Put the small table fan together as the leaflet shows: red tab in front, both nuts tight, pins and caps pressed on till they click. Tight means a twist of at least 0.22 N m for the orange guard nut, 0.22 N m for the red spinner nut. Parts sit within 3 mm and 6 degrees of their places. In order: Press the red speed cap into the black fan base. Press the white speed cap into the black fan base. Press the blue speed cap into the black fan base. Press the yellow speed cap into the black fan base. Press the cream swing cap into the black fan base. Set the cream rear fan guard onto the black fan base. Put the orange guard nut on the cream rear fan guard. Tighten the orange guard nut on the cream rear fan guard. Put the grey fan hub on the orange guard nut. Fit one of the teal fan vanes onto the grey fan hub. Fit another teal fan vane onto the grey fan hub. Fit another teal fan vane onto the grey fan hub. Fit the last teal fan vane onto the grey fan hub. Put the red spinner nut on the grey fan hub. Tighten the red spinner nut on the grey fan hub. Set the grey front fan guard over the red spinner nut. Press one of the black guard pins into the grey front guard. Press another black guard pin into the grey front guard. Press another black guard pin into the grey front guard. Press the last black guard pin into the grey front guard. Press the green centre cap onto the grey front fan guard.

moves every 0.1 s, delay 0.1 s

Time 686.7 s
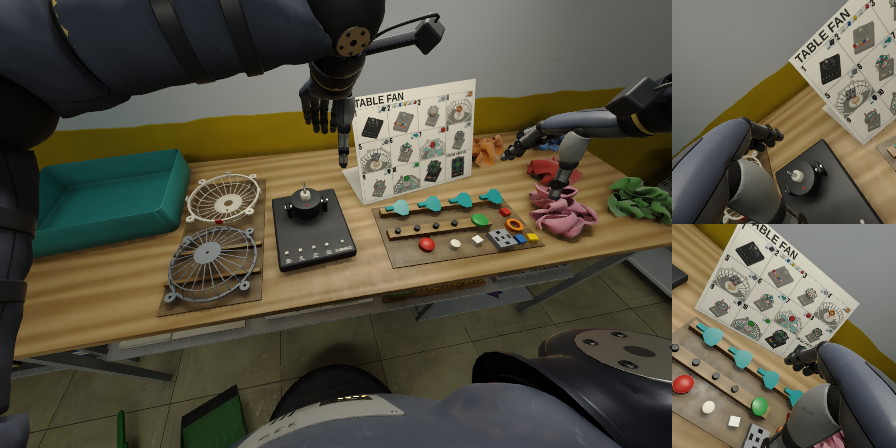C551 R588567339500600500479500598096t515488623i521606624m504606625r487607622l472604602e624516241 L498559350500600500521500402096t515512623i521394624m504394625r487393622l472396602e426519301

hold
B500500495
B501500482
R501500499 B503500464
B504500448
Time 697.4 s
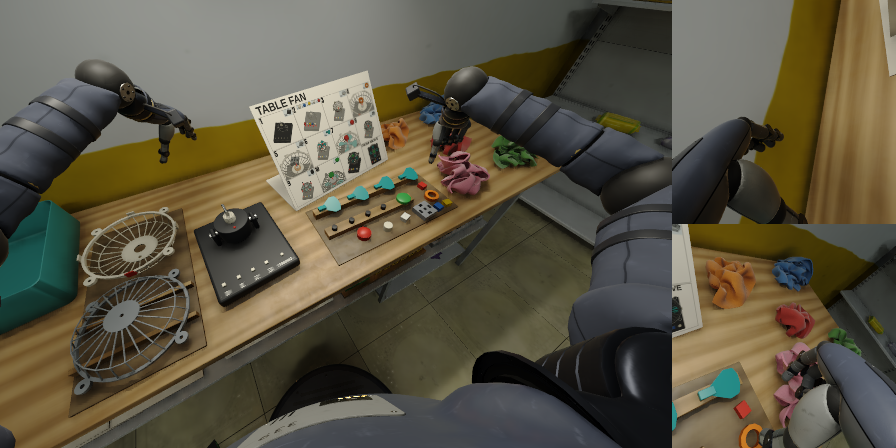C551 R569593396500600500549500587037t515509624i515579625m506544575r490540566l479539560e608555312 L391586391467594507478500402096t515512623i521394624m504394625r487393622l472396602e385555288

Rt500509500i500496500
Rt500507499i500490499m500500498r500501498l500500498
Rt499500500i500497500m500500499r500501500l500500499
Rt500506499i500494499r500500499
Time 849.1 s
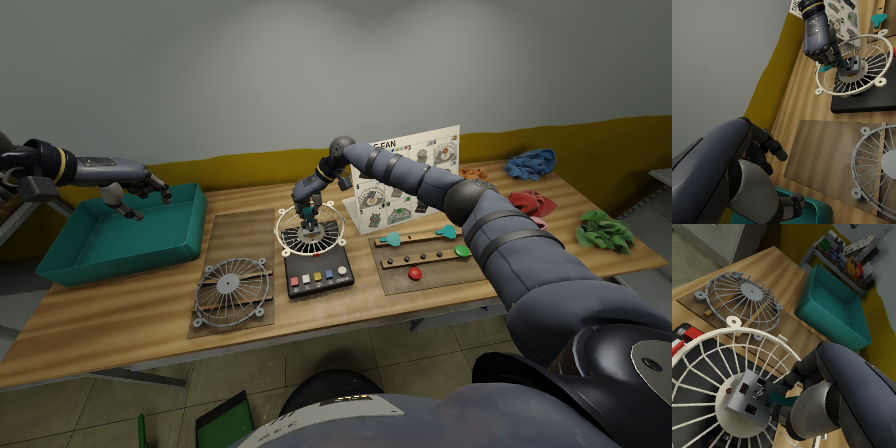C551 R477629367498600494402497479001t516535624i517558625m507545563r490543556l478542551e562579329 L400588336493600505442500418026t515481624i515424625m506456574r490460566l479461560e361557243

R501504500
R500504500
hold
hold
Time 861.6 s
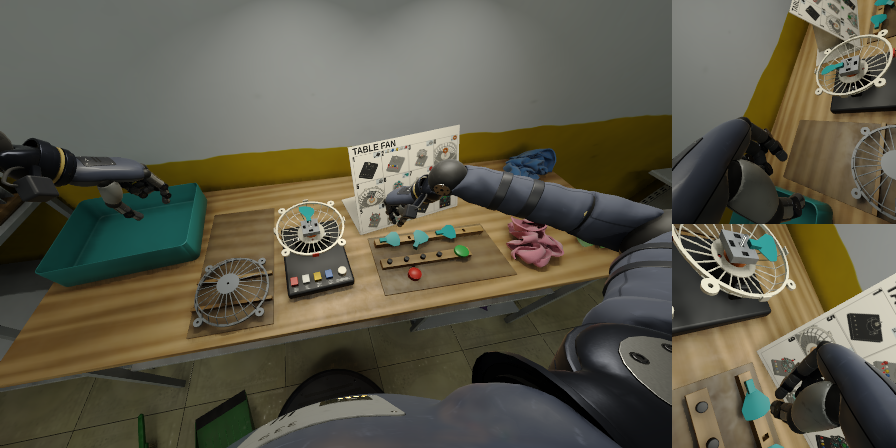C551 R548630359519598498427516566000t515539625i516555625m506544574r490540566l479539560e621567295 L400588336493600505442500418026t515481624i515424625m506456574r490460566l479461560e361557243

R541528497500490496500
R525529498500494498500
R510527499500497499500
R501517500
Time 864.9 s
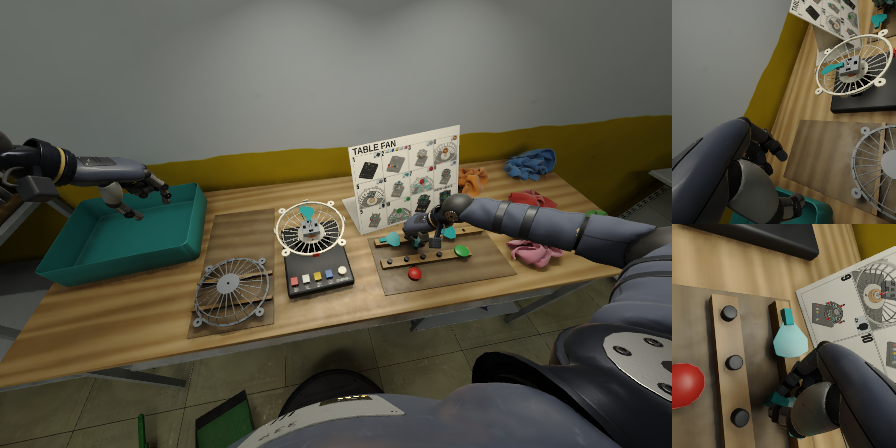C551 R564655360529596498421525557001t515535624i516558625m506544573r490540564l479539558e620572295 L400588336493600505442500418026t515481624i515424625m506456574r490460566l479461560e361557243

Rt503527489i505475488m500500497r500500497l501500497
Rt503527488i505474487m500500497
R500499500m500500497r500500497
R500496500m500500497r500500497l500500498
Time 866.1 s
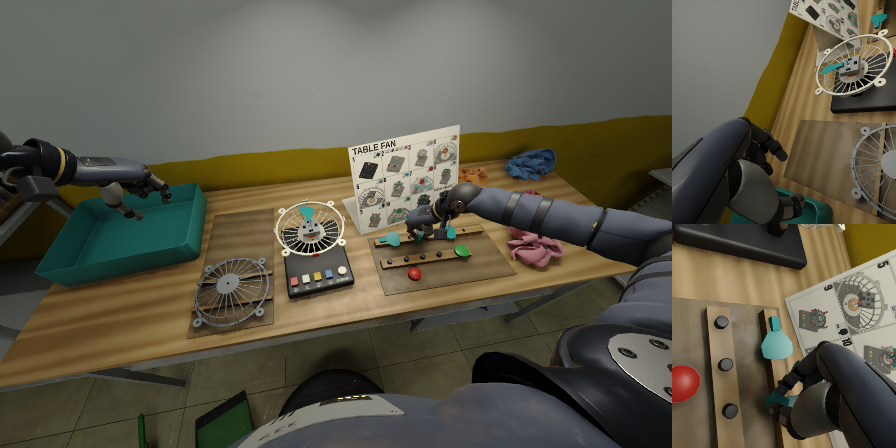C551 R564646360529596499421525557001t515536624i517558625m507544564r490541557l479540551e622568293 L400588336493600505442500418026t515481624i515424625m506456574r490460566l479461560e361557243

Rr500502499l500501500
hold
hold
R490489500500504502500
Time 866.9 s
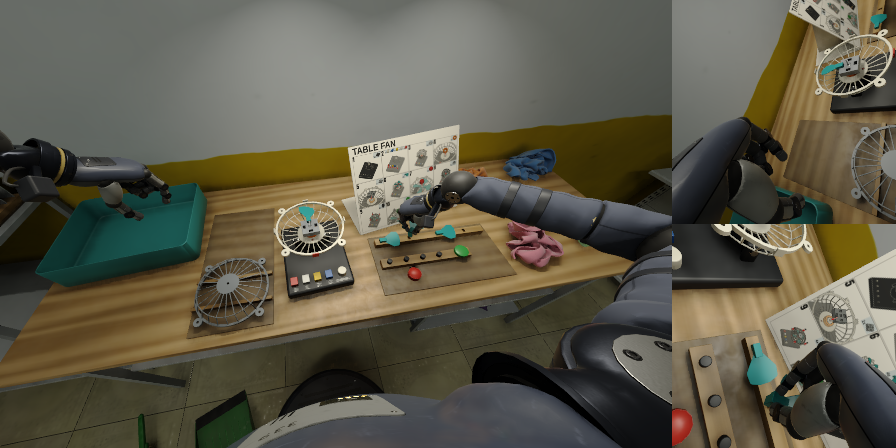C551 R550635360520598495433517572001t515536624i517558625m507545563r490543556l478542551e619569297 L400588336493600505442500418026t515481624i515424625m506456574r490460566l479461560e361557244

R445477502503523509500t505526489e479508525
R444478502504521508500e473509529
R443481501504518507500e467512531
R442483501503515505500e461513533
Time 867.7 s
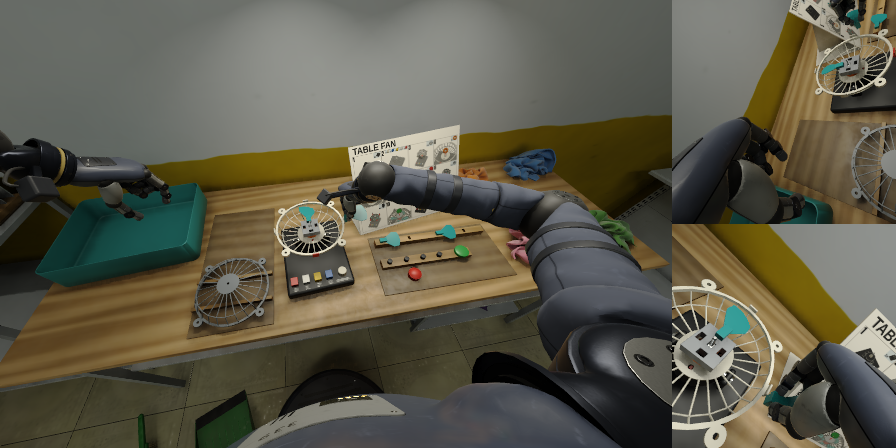C551 R503621362502600499469502595001t516535624i517558625m507545563r490543556l478542551e592577319 L400588336493600505442500418026t515481624i515424625m506456574r490460566l479461560e361557243

R446498501501504501500
R464510501501503501500e466506509
R484520500
R497516500
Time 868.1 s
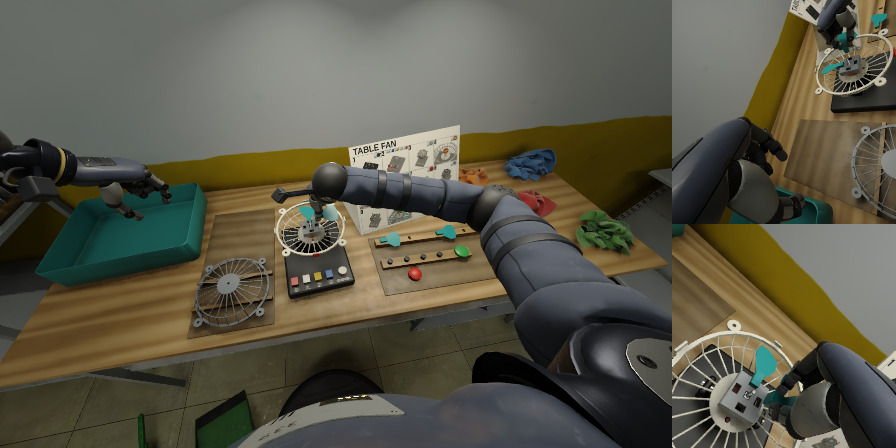C551 R485623362501600500474501596001t516535624i517558625m507545563r490543556l478542551e572580327 L400588336493600505442500418026t515481624i515424625m506456574r490460566l479461560e361557243

hold
hold
hold
R500503499503502501500
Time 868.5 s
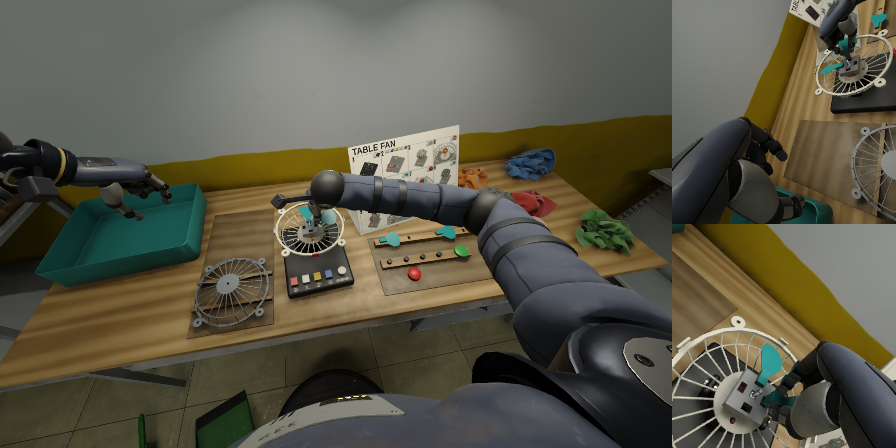C551 R484626362500600500474500596001t516535624i517558625m507545563r490543556l478542551e571582327 L400588336493600505442500418026t515481624i515424625m506456574r490460566l479461560e361557243

R501506499505503501500
R502506499
R501503500
R500503500
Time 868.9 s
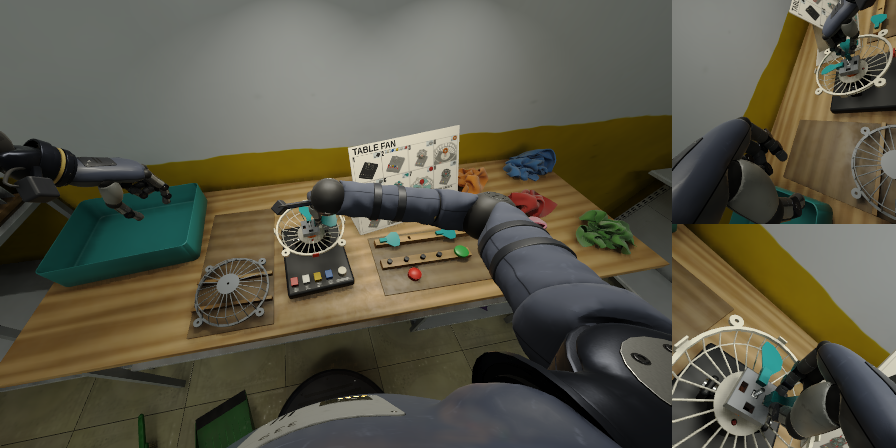C551 R484628362499600504476496597001t516535624i517558625m507545563r490543556l478542551e571584326 L400588336493600505442500418026t515481624i515424625m506456574r490460566l479461560e361557243

R499504500
R500503500
hold
hold
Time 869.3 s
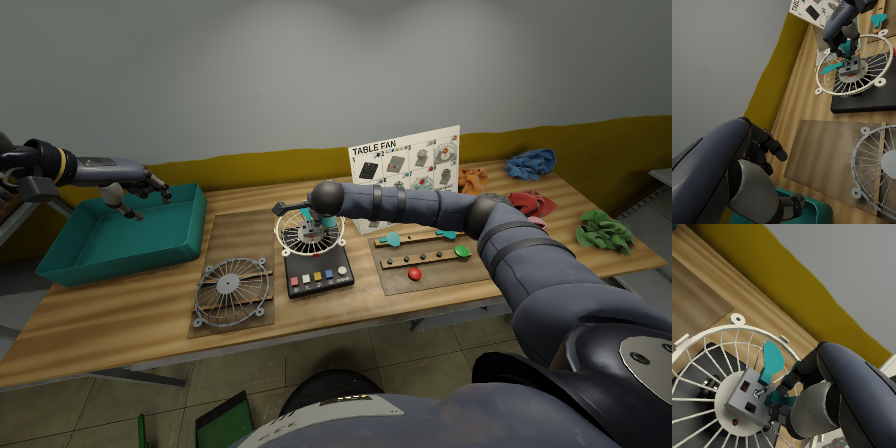C551 R484629362500600504476496597001t516535624i517558625m507545563r490543556l478542551e571584326 L400588336493600505442500418026t515481624i515424625m506456574r490460566l479461560e361557243

R500500499
hold
hold
R500502500
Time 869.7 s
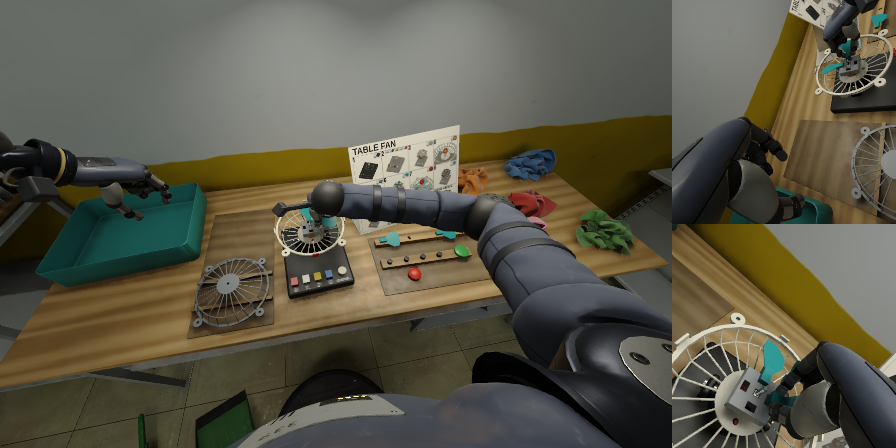C551 R484629362500600504476496597001t516535624i517558625m507545563r490543556l478542551e571585326 L400588336493600505442500418026t515481624i515424625m506456574r490460566l479461560e361557243

R500503500
R500504500
R500503500
R500502500
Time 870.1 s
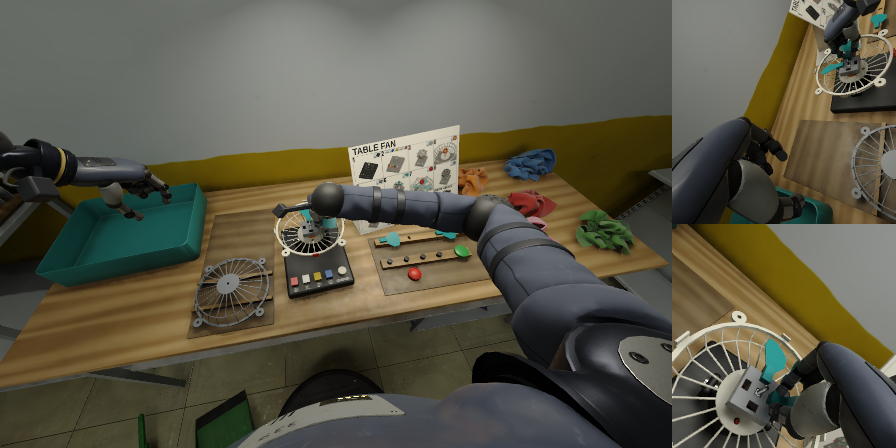C551 R484630362500600504476496597001t516535624i517558625m507545563r490543556l478542551e571585325 L400588336493600505442500418026t515481624i515424625m506456574r490460566l479461560e361557243

hold
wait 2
Rt502514496i502486495
Rt500501500i500499500
Rt500499500i500502500
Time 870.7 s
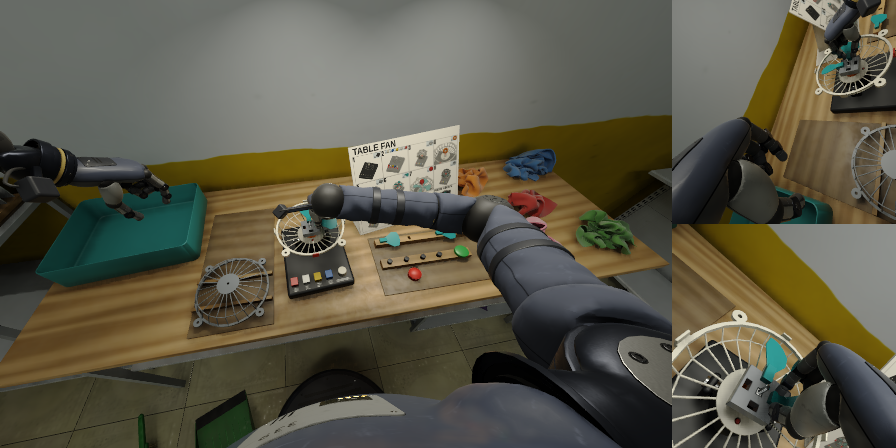C551 R484631362500600504476496597002t516535624i517558626m507545563r490543556l478542551e571585325 L400588336493600505442500418026t515481624i515424625m506456574r490460566l479461560e361557243

Rt500498500i499503500
Rt500497499i499503499
Rt500492500i499507500m500500502r500499502l500499501
Rt500486500i500511500m500501504r500497503l500500503
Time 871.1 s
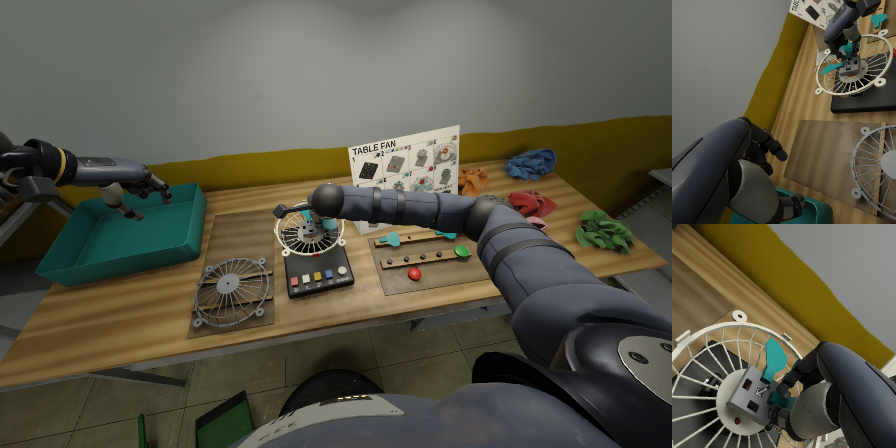C551 R484631362500600504476496597008t516531624i516563625m507545563r490543556l478542551e571585325 L400588336493600505442500418026t515481624i515424625m506456574r490460566l479461560e361557243

Rt499489500i499510500m500499505r500498506l500499503
Rt499494500m500498507r500499504l501498506
Rm500498507r500500503
Rr500500502l500500503
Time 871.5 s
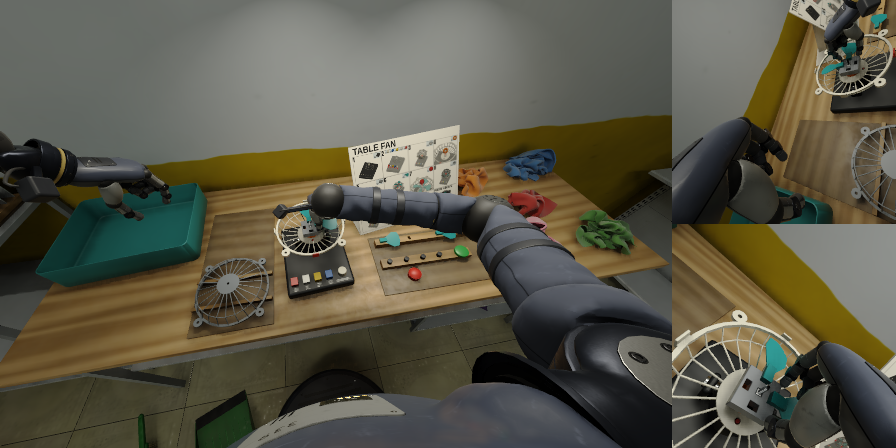C551 R484631362500600504476496597022t515521624i515573625m507543571r490541561l479539557e571585325 L400588336493600505442500418026t515481624i515424625m506456574r490460566l479461560e361557243

Rm500500503r500500502l500500502
Rr500500502
Rr500500502
R500497500r500500502l501500501
R500493500r500500502
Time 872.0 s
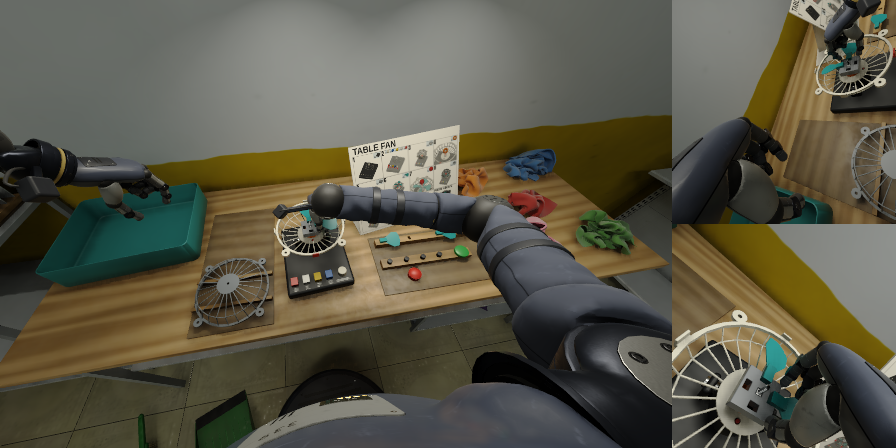C551 R484631362500600504476496597022t515521624i515573625m507543574r490541564l478539559e571585325 L400588336493600505442500418026t515481624i515424625m506456574r490460566l479461560e361557243

R502486500500496500500
R505481499500488500500
R509483500500477500500
R512491500500467499500e533483495
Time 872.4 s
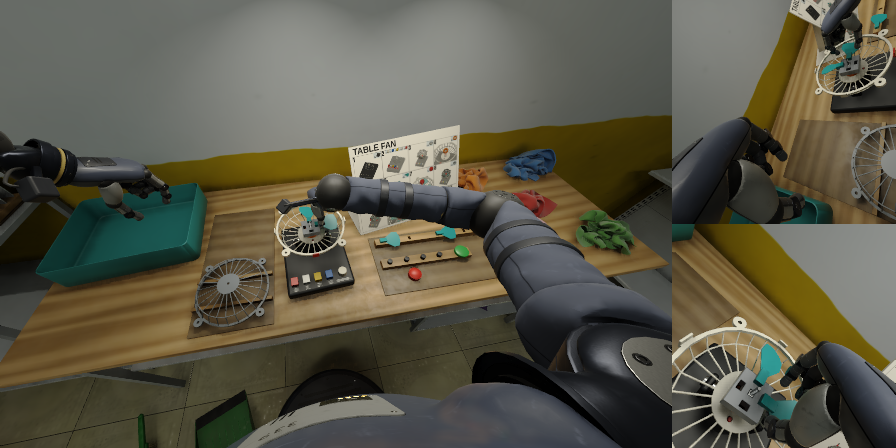C551 R485624362499600504464496593022t515521624i515573625m507543574r490541566l479539560e574583326 L400588336493600505442500418026t515481624i515424625m506456574r490460566l479461560e361557243

R515498500499462499500e535483492
R515501501499460500500e529484492
R515502501500460500500
R514502500500460500500
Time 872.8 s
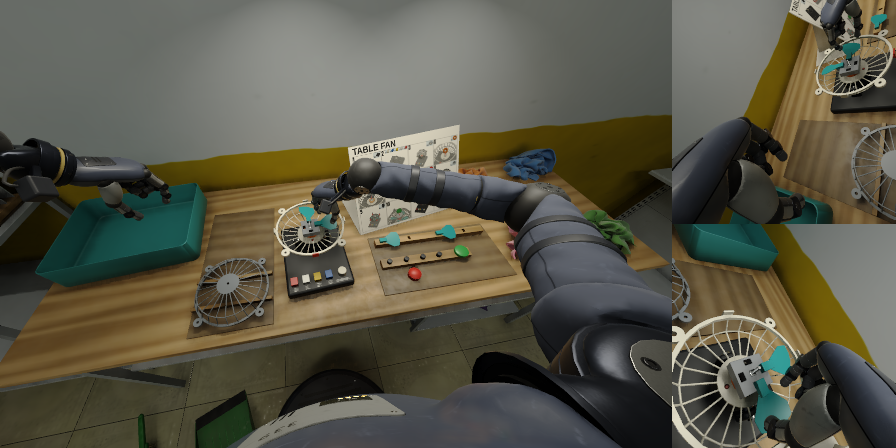C551 R491623362499600503420497561022t515521624i515573625m507543574r490541566l479539560e587576323 L400588336493600505442500418026t515481624i515424625m506456574r490460566l479461560e361557243

R514501500500461500500
R514501501500461500500
R514502501500461500500
R514503501500460500500
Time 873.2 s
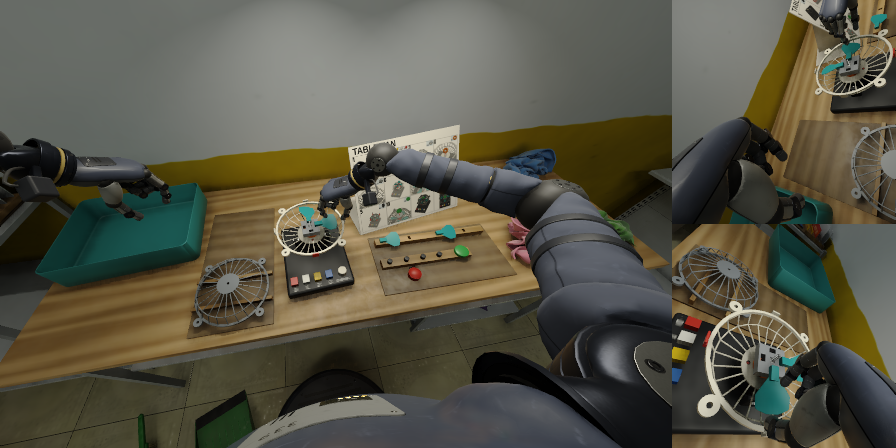C551 R498624362498600503400498501022t515521624i515573625m507543574r490541566l479539560e590574322 L400588336493600505442500418026t515481624i515424625m506456574r490460566l479461560e361557243

R515503500500460499500
R516503500500459499500
R517503500500459499500
R519503500501459500500
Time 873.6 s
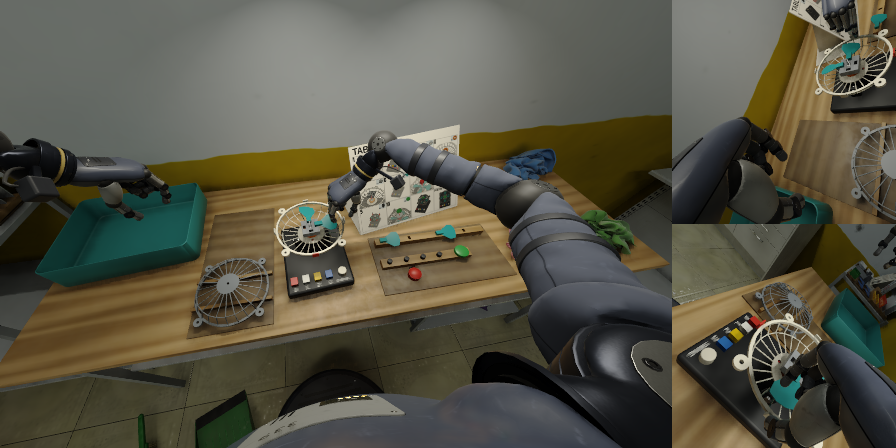C551 R504625362497600502413498451022t515521624i515573625m507543574r490541566l479539560e584575324 L400588336493600505442500418026t515481624i515424625m506456574r490460566l479461560e361557243

R521505501501459500500e477493510
R524506501501459499500
R528507501501460499500
R535511500501460499500
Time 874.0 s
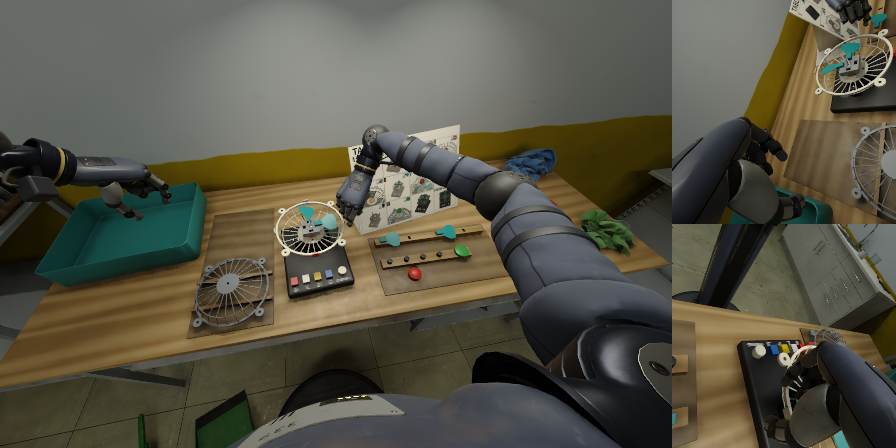C551 R513627363495600501456499410022t515521624i515573625m507543574r490541566l479539560e575573328 L400588336493600505442500418026t515481624i515424625m506456574r490460566l479461560e361557243

R544516501501462499500
R552520501501466499500e510494499
R550524501501474499500e514494498
R533527501500484499500e506501498
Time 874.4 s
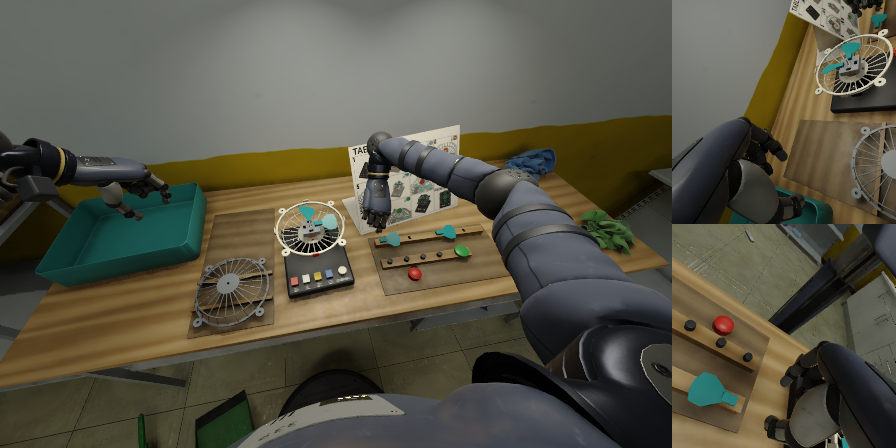C551 R534635363495600500510500401022t515521624i515573625m507543574r490541566l479539560e577572328 L400588336493600505442500418026t515481624i515424625m506456574r490460566l479461560e361557243

R515525500500492499500
R504514500
R500504500
hold
